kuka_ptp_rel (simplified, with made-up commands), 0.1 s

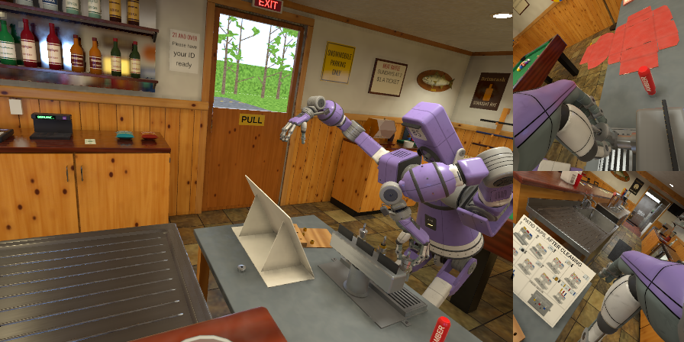R joints 17 115 36 74 118 -70 -6, 523 -453 424, 12 7 -99, 98 12 12, 96, tips 15 -12 123, 21 106 124, 4 106 125, -13 107 122. L joints 162 18 -140 98 125 -94 172, 465 187 182, 1 0 -100, 51 -86 1, 25, tips 15 -23 124, 24 -63 126, 6 -63 125, -10 -40 65. Torso joints 356. Base. Camera 1318 645 670, -46 -83 -30, -89 45 12

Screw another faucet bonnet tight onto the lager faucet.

R: PTP_REL {A1 0.01, A2 0.05, A3 0.01, A4 0.00, A5 0.01, A6 -0.01, A7 0.04}
L: PTP_REL {A1 -0.45, A2 2.11, A3 2.86, A4 3.43, A5 -5.78, A6 -0.54, A7 -3.22}
L: GRIP(9.4)
L: SET_thumb({thumb_x 0.5, thumb_y -2.1, thumb_z -1.1})
L: SET_index({index_x -0.3, index_y 2.2, index_z -0.9})
L: SET_middle({middle_x -0.4, middle_y 1.9, middle_z -1.0})
L: SET_ring({ring_x 0.0, ring_y 0.0, ring_z -1.6})
